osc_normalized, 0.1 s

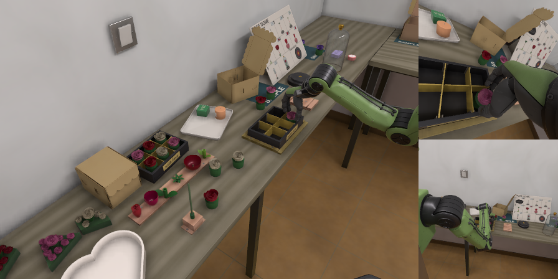R 549 -358 60, 0 0 -100, 75 -66 0, 49, tips 15 15 124, 24 79 125, 6 79 125, -10 40 66. Base. Camera 340 610 723, 39 -67 -63, -88 -48 -4

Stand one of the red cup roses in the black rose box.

[-0.010, 0.017, 0.069, -0.023, 0.003, 0.025, -0.03, 0.000, 0.000, 0.000, 0.000, 0.000, 0.000, 0.000, 0.000, 0.000, 0.000, 0.000, 0.000, 0.000, 0.000, 0.000]
